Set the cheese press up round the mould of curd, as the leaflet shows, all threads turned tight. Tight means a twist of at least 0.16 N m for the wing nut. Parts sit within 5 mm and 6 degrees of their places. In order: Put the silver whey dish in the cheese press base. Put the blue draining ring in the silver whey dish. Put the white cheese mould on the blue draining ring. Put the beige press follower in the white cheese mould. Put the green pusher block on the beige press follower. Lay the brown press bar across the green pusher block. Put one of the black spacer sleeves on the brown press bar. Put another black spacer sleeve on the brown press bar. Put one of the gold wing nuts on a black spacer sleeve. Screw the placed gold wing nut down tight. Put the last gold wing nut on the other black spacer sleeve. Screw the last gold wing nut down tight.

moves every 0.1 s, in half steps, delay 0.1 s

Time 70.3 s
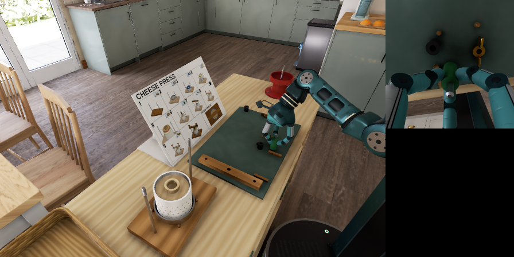C538 R576641411500600500597500524019t500482652i516509651m484509651e622593357

R500462500
R500472500
R500484500
R500492500
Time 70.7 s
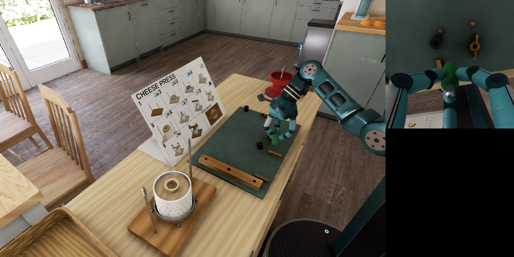C538 R576634411500600500597500524019t500482652i516509651m484509651e621593358

hold
hold
hold
R481488485
R461474467500498500500
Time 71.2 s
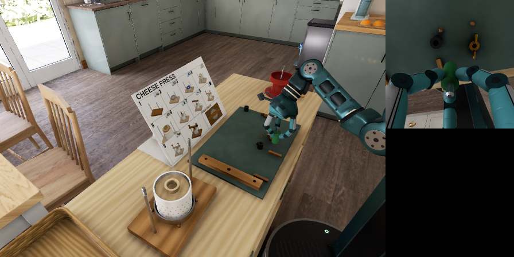C538 R576633411500600500597500524019t500482652i516509651m484509651e621593359

R439464449
R426462437500496502500
R417464431500496502500
R417468429
